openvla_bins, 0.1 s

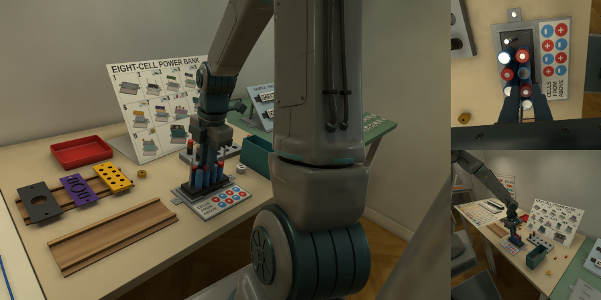R -47 36 734, -12 86 49, 68 43 -60, 17. Camera 1282, 12 -87 -48

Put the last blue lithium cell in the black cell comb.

128 128 128 128 128 128 74
